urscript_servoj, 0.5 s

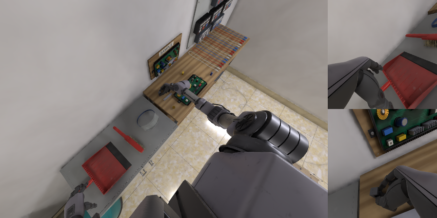R joints 4 26 76 58 -43 33, 522 -370 851, 23 74 -63, 82 -50 -29, 5, tips 16 32 125, 22 59 126, 5 45 63, -12 43 56, -28 40 51. L joints -35 46 131 16 -51 25, 345 373 974, 6 7 -100, -98 17 -5, 96, tips 15 12 123, 26 -105 124, 5 -106 125, -16 -106 122, -40 -102 103. Torso joints 578. Base. Camera 197 -42 1665, 24 -27 -93, -75 -66 0
servoj([0.0761, 0.4502, 1.3345, 1.0094, -0.7509, 0.5799]) # right
rq_move(242) # right
set_thumb([0.016, 0.032, 0.125]) # right
set_index([0.022, 0.059, 0.126]) # right
set_middle([0.005, 0.045, 0.063]) # right
set_ring([-0.012, 0.043, 0.056]) # right
set_little([-0.028, 0.040, 0.051]) # right
servoj([-0.6190, 0.8015, 2.2896, 0.2816, -0.8873, 0.4344]) # left
rq_move(0) # left
set_thumb([0.015, 0.012, 0.123]) # left
set_index([0.026, -0.105, 0.124]) # left
set_middle([0.005, -0.106, 0.125]) # left
set_ring([-0.016, -0.106, 0.122]) # left
set_little([-0.040, -0.102, 0.103]) # left
set_torso([0.578])
set_base([0.000, 0.000, 0.0000])

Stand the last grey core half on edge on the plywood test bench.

servoj([0.0510, 0.4184, 1.4576, 0.7357, -0.8250, 0.7321]) # right
rq_move(209) # right
set_thumb([0.015, 0.024, 0.125]) # right
set_index([0.023, 0.068, 0.126]) # right
set_middle([0.005, 0.045, 0.069]) # right
set_ring([-0.012, 0.042, 0.061]) # right
set_little([-0.028, 0.039, 0.055]) # right
servoj([-0.6206, 0.8070, 2.2888, 0.2814, -0.8843, 0.4392]) # left
set_base([0.000, 0.000, -0.0001])
